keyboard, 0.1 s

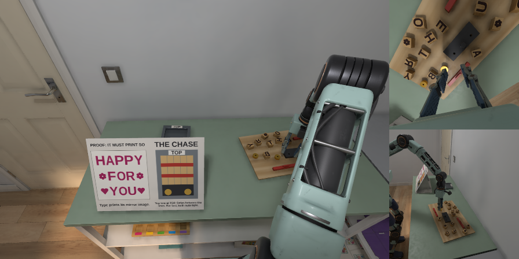R 434 680 546, -1 100 -1, 90 0 -43, 41. Base. Camera 1568, 0 71 71, 100 0 0

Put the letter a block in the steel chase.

> d21 f2 s4 q2
